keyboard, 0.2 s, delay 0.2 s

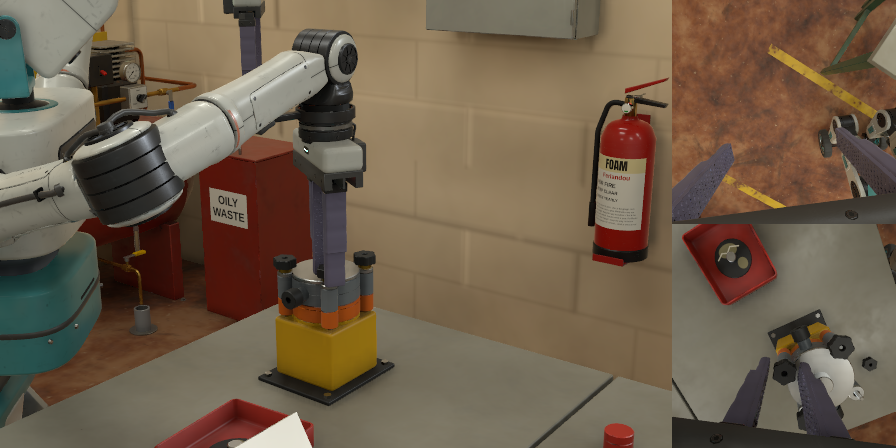R -15 408 1116, 0 100 0, -31 0 95, 36. L -153 277 1742, 0 100 0, 1 0 -100, 128. Camera 572, 0 30 95, 100 2 0

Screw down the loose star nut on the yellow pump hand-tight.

R> x36
